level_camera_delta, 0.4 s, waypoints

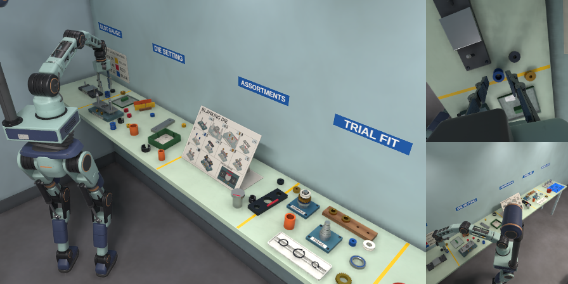R -711 1019 2294, -1 100 0, 76 0 65, 49. Base. Camera 1089, 0 53 85, 100 0 0

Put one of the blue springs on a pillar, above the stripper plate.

R504545500 B500500500
